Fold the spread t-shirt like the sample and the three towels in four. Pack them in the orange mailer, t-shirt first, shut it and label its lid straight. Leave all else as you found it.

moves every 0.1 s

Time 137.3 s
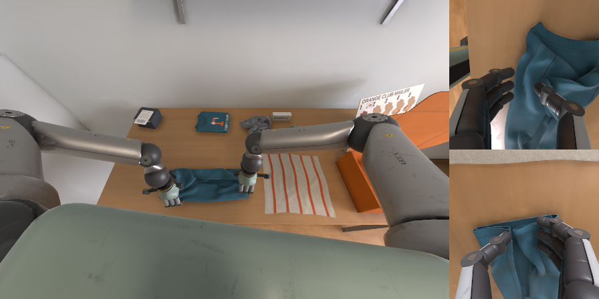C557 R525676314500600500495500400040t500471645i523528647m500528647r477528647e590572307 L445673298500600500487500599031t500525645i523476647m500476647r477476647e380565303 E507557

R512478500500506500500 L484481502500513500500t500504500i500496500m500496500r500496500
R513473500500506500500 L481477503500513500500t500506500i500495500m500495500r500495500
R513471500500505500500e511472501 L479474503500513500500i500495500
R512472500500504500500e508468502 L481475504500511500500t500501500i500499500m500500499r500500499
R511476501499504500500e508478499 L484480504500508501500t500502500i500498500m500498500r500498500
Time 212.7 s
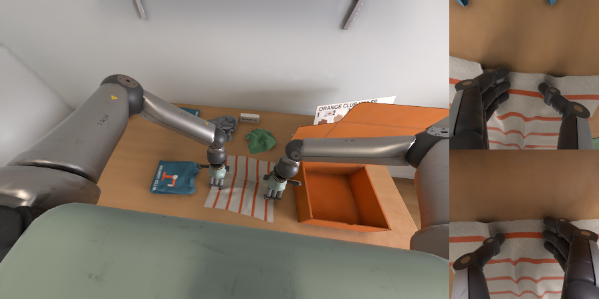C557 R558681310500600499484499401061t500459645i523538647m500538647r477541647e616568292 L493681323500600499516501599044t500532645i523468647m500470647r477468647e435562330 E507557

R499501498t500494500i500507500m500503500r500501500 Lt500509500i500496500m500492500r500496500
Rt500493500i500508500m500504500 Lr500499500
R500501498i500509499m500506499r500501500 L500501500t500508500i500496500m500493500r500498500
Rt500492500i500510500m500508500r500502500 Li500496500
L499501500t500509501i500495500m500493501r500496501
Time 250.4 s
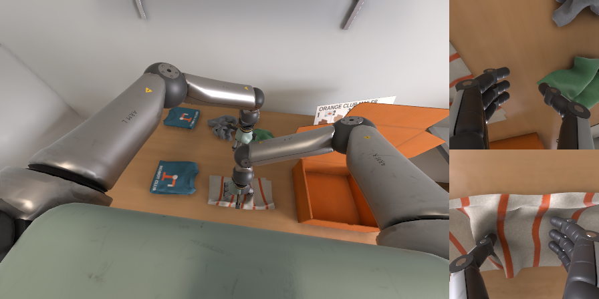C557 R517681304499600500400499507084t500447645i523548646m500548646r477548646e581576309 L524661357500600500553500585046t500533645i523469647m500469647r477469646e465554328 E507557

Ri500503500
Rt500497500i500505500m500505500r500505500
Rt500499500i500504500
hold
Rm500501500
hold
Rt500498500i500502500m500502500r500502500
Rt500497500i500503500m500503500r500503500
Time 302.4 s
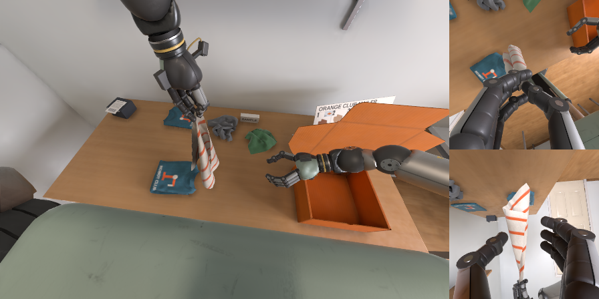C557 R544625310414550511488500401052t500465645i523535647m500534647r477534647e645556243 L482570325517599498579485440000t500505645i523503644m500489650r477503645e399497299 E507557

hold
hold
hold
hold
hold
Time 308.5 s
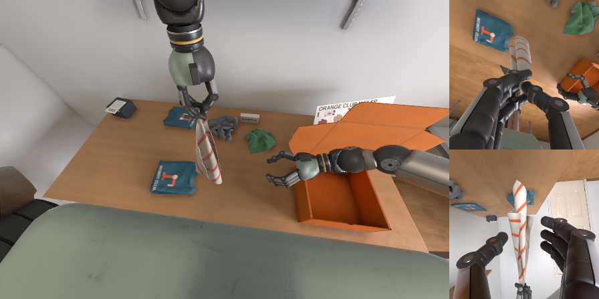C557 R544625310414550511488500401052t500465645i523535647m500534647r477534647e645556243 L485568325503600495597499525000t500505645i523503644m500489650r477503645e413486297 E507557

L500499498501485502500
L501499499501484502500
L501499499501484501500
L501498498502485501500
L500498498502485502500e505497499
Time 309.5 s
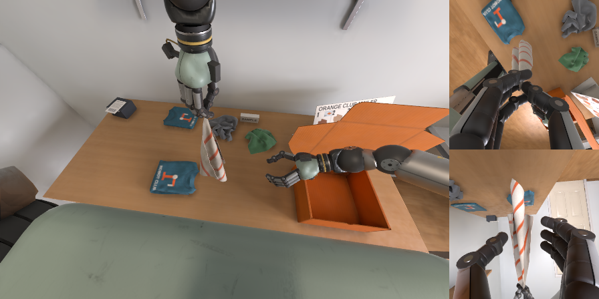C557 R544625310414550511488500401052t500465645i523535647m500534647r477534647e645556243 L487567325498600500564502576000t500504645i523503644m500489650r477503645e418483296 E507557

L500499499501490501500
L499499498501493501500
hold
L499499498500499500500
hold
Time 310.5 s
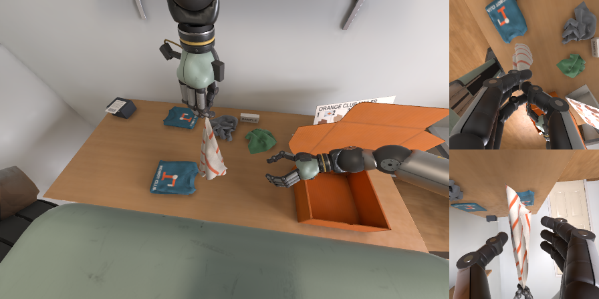C557 R544625310414550511488500401052t500465645i523535647m500534647r477534647e645556243 L487567324496600500557502582000t500504645i523503644m500489650r477503645e419483296 E507557

L498499499
hold
hold
hold
hold
hold
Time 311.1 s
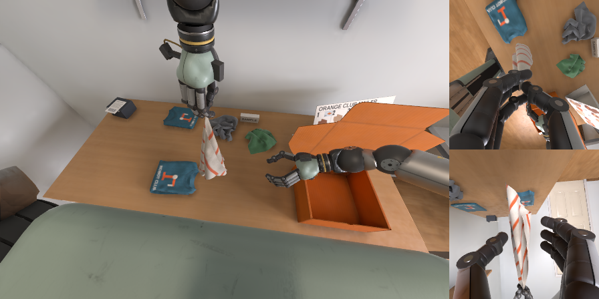C557 R544625310414550511488500401052t500465645i523535647m500534647r477534647e645556243 L487567324496600500557502582000t500504645i523503644m500489650r477503645e419483296 E507557

hold
hold
hold
hold
hold
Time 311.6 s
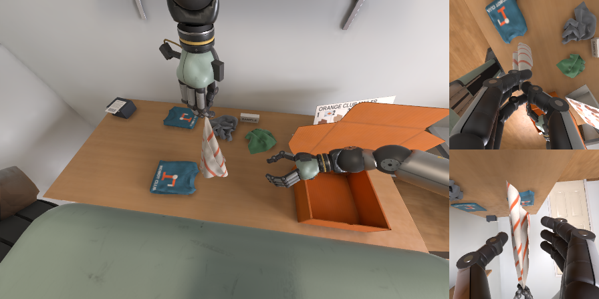C557 R544625310414550511488500401052t500465645i523535647m500534647r477534647e645556243 L487567324496600500558502582000t500504645i523503644m500489650r477503645e419483296 E507557

hold
hold
hold
hold
hold
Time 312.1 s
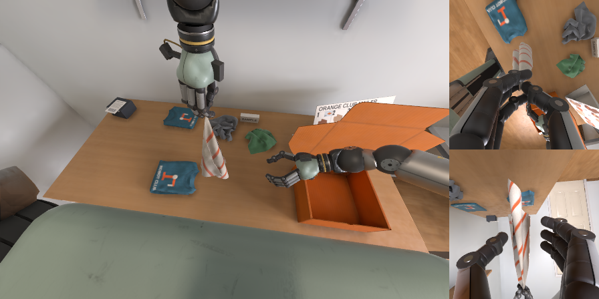C557 R544625310414550511488500401052t500465645i523535647m500534647r477534647e645556243 L487567324496600500558502582000t500504645i523503644m500489650r477503645e419483296 E507557

hold
hold
hold
hold
hold
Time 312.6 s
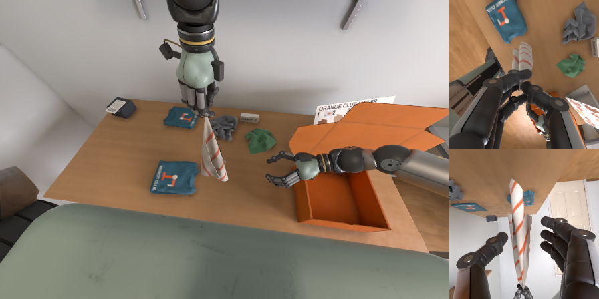C557 R544625310414550511488500401052t500465645i523535647m500534647r477534647e645556243 L487567324496600500558502582000t500504645i523503644m500489650r477503645e419483296 E507557

hold
hold
hold
hold
hold
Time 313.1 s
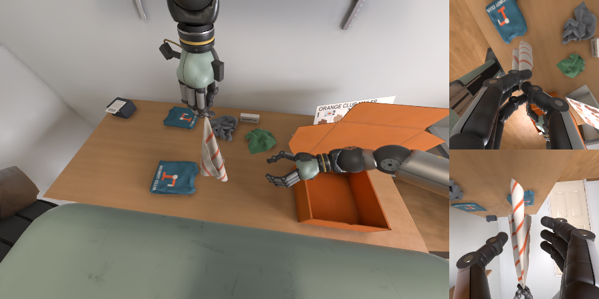C557 R544625310414550511488500401052t500465645i523535647m500534647r477534647e645556243 L487567324496600500558502582000t500504645i523503644m500489650r477503645e419483296 E507557

hold
hold
hold
hold
hold
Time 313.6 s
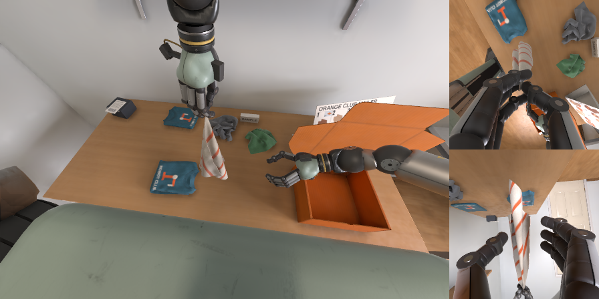C557 R544625310414550511488500401052t500465645i523535647m500534647r477534647e645556243 L487567324496600500558502582000t500504645i523503644m500489650r477503645e419483296 E507557

hold
hold
hold
hold
hold
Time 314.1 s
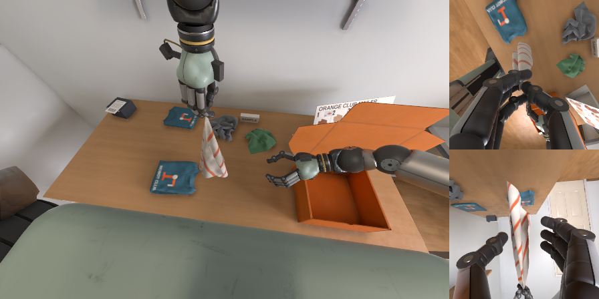C557 R544625310414550511488500401052t500465645i523535647m500534647r477534647e645556243 L487567324496600500558502582000t500504645i523503644m500489650r477503645e419483296 E507557

hold
hold
hold
hold
hold
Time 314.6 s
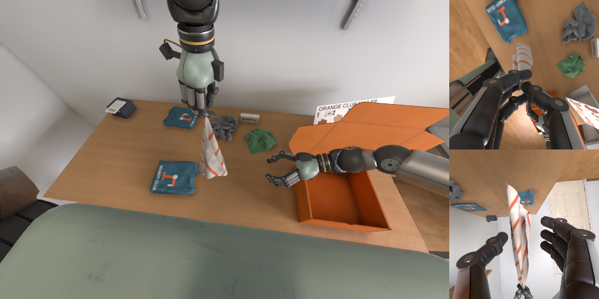C557 R544625310414550511488500401052t500465645i523535647m500534647r477534647e645556243 L487567324496600500558502582000t500504645i523503644m500489650r477503645e419483296 E507557

hold
hold
hold
hold
hold
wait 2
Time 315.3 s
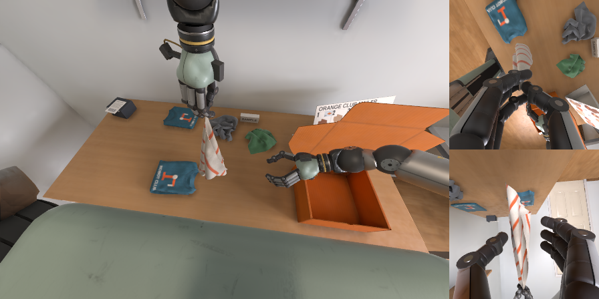C557 R544625310414550511488500401052t500465645i523535647m500534647r477534647e645556243 L487567324496600500558502582000t500504645i523503644m500489650r477503645e419483296 E507557

R493505498501500502500t500501500i500499500m500499500r500499500
R487511497501500505500t500502500i500498500m500498500r500498500
R481516496501500508500i500499500m500499500
R476518496501500509500t500505499i500497499m500497499r500497499
R471517495501500511500t500503500i500497500m500497500r500497500
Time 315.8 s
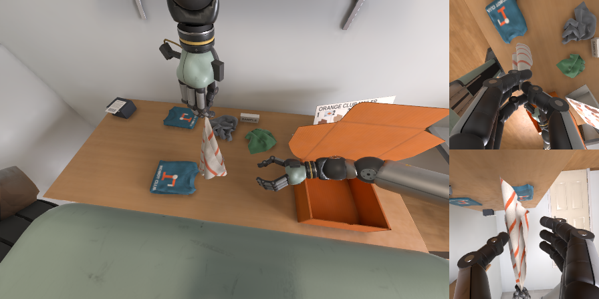C557 R537632309409541511488500401049t500466645i523533647m500533647r477532647e643561248 L487567324496600500558502582000t500504645i523503644m500489650r477503645e419483296 E507557

R468514496501501512500t500502500i500499500m500499500r500499500
R465509496501501510500t500504499i500498500m500497500r500497500
R464505496501500508500t500502500i500498500
R465503498502500507500t500504500i500495500m500495500r500495500e487520521
R469502498501501507500t500504500m500495500r500495500e487518519
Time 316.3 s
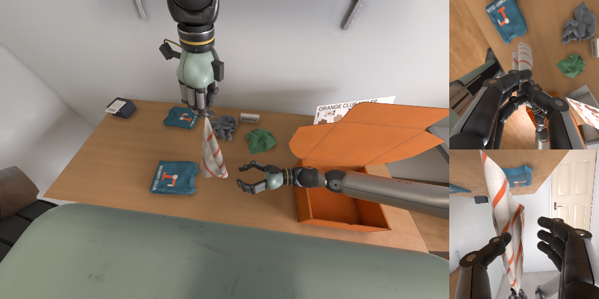C557 R517637307403522511488500401040t500471645i523529646m500528646r477528647e637574259 L487567324496600500558502582000t500504645i523503644m500489650r477503645e419483296 E507557

R475500498501501505500i500495500
R482499499501500503500t500502500i500499500m500499500r500499500
R490500499500500502500t500505499i500498499m500498499r500497499
Rt500499500i500501500m500501500r500499500
Rt500503500i500498500m500498500r500498500
Rt500499501i500500501m500500501r500500501
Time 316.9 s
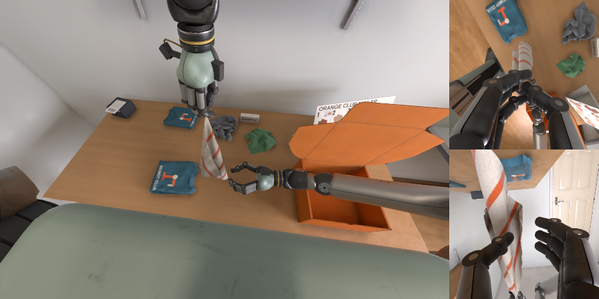C557 R510637307402517512488500401033t500475644i523525646m500525646r477524646e633579264 L487567324496600500558502582000t500504645i523503644m500489650r477503645e419483296 E507557

R499499499t500501500r500499500
R495499500t500499500i500499500r500501500
R491500501m500499500r500500499
R487501501r500501500
R484502502t500500501i500499500r500499500
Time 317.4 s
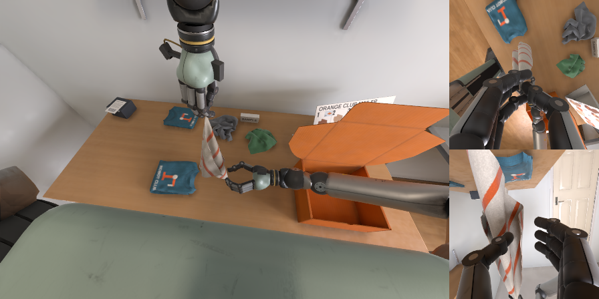C557 R506637308402517512488500401033t500474645i523525646m500524647r477524646e632580265 L487567324496600500558502582000t500504645i523503644m500489650r477503645e419483296 E507557

R481502502t500503500i500499500m500498499
R480503503t500501500m500499500r500499500
R481503503
R484502502
R487501501i500499500
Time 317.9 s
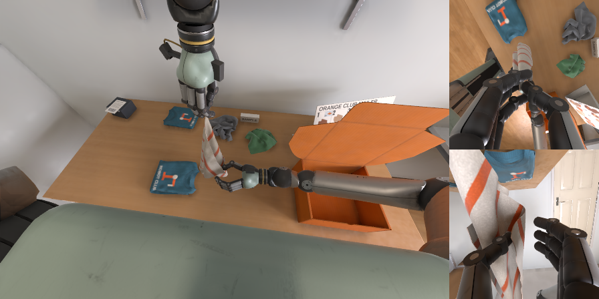C557 R497639310402517512488500401031t500475645i523524646m500524647r477523646e626585271 L487567324496600500558502582000t500504645i523503644m500489650r477503645e419483296 E507557

R490500500
R495500500
hold
hold
Rt500501500i500499500m500498500r500499500
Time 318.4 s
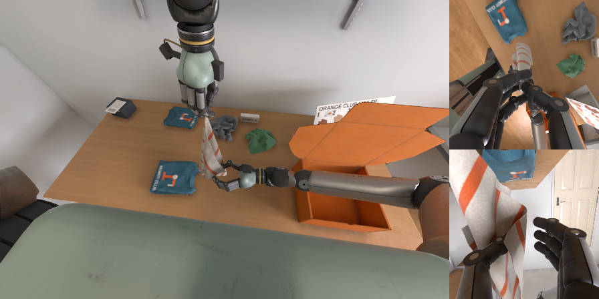C557 R495639310402517512488500401031t500475645i523523646m500524647r477523646e625587273 L487567324496600500558502582000t500504645i523503644m500489650r477503645e419483296 E507557

hold
Rt500505499i500498500m500497499r500498500
Rt500502500m500499500
Rt500503500m500498500
Rt500500501m500499500
Rm500499500
Rt500503499i500498500m500498500r500498500
Rt500501500i500499500m500499500r500499500
Rt500502500
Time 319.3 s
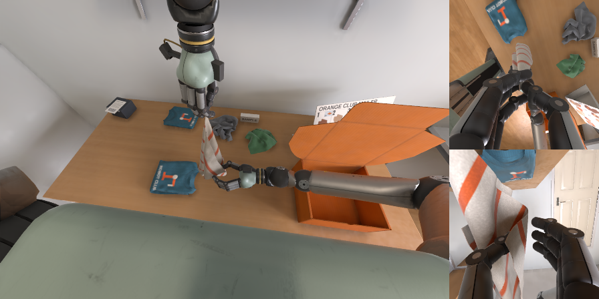C557 R495639310402517512488500401023t500479645i523520646m500519647r477520646e625587273 L487567324496600500558502582000t500504645i523503644m500489650r477503645e419483296 E507557

Rt500505499i500499500m500498500r500498500
Rt500502500i500498500m500497500
Ri500499500m500499500r500499500
Rt500504499i500498500m500498500r500498500
Rt500502500i500498500m500497500r500498500
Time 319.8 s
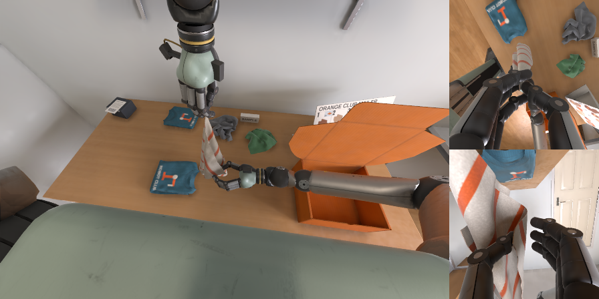C557 R495639310402517512488500401018t500482644i523519646m500518647r477519646e625587273 L487567324496600500558502582000t500504645i523503644m500489650r477503645e419483296 E507557

Ri500496500r500496500
Rt500501500i500499500m500499500r500499500
Rt500500501m500499500
Rt500502500i500497500m500498500r500497500
Rt500501500i500499500m500499500r500499500
Rt500504498i500497499m500497499r500497499
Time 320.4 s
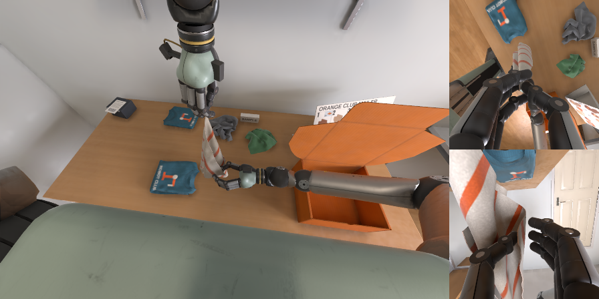C557 R495639310402517512488500401013t500484645i523516646m500514647r477516646e625587273 L487567324496600500558502582000t500504645i523503644m500489650r477503645e419483296 E507557

Rt500502500i500499500m500498500r500498500
Rt500501500i500500501m500499500r500500501
Rt500503500i500499500m500499500r500499500
Rt500500501i500498500r500499500
Rt500501500i500499500
Rt500504498i500497499m500497499r500497499
